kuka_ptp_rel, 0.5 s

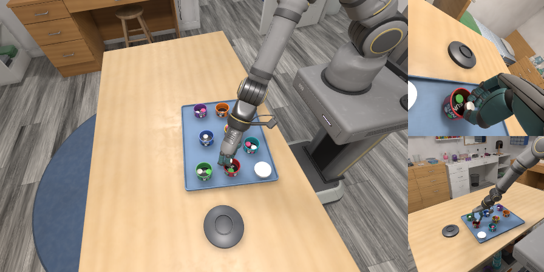R joints 15 40 27 115 -58 -5 23, 484 146 53, 0 0 -100, 79 61 0, 13, tips 13 26 104, 20 51 105, 5 52 104. Torso joints 551. Base. Camera 597 437 606, -8 -58 -81, -97 23 -6

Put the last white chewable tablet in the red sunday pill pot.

PTP_REL {A1 -0.15, A2 -0.04, A3 -0.15, A4 -0.01, A5 -0.28, A6 -0.05, A7 0.35}
GRIP(0.0)
SET_thumb({thumb_x 0.7, thumb_y 1.2, thumb_z 0.4})
SET_index({index_x -0.4, index_y -0.6, index_z -1.1})
SET_middle({middle_x 0.0, middle_y -1.2, middle_z 0.1})
